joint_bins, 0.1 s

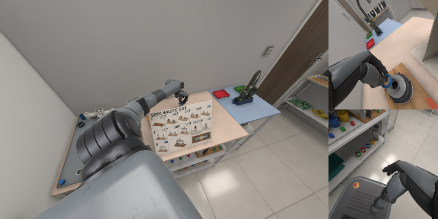R joints -15 13 -32 53 -149 16 -162, 191 -65 586, -37 37 -85, 90 -9 -43, 96, tips 17 -13 122, 29 106 123, 6 107 125, -18 107 121. L joints 26 51 -12 57 72 -52 -33, 625 530 947, 0 -1 -100, -97 26 -1, 0, tips 17 -38 123, 24 -54 124, 6 -53 124, -14 -43 56. Torso joints 814. Base. Head 54 46. Camera 97 66 1571, 41 56 -72, 81 -59 0

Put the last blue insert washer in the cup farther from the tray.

128 128 128 128 128 128 128 255 128 128 128 128 128 128 128 128 128 128 128 128 129 126 128 123 129 130 124 0 128 128 128 128 128 128 128 128 128 128 128 128 128 128 128 128 128 128
